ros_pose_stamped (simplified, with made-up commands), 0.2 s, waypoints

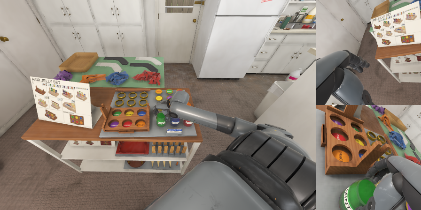R 496 -336 98, 0 -1 -100, 96 27 -1, 62, tips 17 8 123, 27 85 125, 6 86 125, -13 40 67. L 416 421 445, 0 0 -100, -100 0 0, 96, tips 17 13 122, 29 -106 123, 6 -107 125, -18 -107 121. Base. Head -35 46. Camera 116 -46 692, 57 -40 -72, -57 -82 0
right_pose: {position: {x: 0.4964, y: -0.3357, z: 0.0979}, orientation: {x: 0.606, y: 0.796, z: -0.005, w: 0.001}}
right_gripper: {position: 0.0615}
right_thumb: {thumb_x: 0.0172, thumb_y: 0.0078, thumb_z: 0.1235}
right_index: {index_x: 0.0271, index_y: 0.0853, index_z: 0.1248}
right_middle: {middle_x: 0.0056, middle_y: 0.0863, middle_z: 0.1246}
right_ring: {ring_x: -0.0131, ring_y: 0.0402, ring_z: 0.0667}
left_pose: {position: {x: 0.4161, y: 0.4208, z: 0.4445}, orientation: {x: 0.707, y: -0.707, z: 0.000, w: 0.000}}
left_gripper: {position: 0.0960}
left_thumb: {thumb_x: 0.0169, thumb_y: 0.0126, thumb_z: 0.1220}
left_index: {index_x: 0.0291, index_y: -0.1060, index_z: 0.1235}
left_middle: {middle_x: 0.0056, middle_y: -0.1069, middle_z: 0.1246}
left_ring: {ring_x: -0.0180, ring_y: -0.1070, ring_z: 0.1210}
base: {forward: 0.0000, left: 0.0000, turn_left: 0.000}
head: {pan: -0.606, tilt: 0.804}

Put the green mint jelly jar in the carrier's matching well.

right_pose: {position: {x: 0.4964, y: -0.3358, z: 0.0979}, orientation: {x: 0.606, y: 0.796, z: -0.005, w: 0.001}}
right_gripper: {position: 0.0527}
right_thumb: {thumb_x: 0.0172, thumb_y: 0.0127, thumb_z: 0.1235}
right_index: {index_x: 0.0271, index_y: 0.0804, index_z: 0.1248}
right_middle: {middle_x: 0.0056, middle_y: 0.0813, middle_z: 0.1246}
right_ring: {ring_x: -0.0130, ring_y: 0.0402, ring_z: 0.0666}
left_pose: {position: {x: 0.4161, y: 0.4210, z: 0.4445}, orientation: {x: 0.707, y: -0.707, z: 0.000, w: 0.000}}
base: {forward: 0.0001, left: 0.0000, turn_left: 0.000}
head: {pan: -0.605, tilt: 0.803}
